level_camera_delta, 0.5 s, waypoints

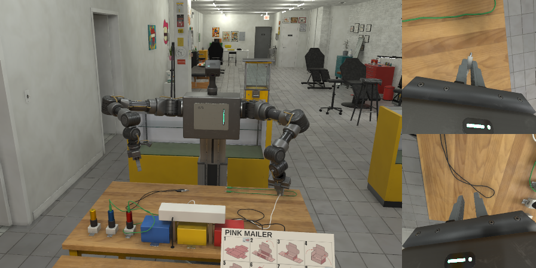R -348 742 1745, 14 99 3, 25 0 -97, 23. L 437 851 1655, 20 91 37, 89 0 -46, 10. Base. Camera 943, 0 30 96, 100 0 0

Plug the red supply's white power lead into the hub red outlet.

R500500500 L428485470499430500490 B500500500
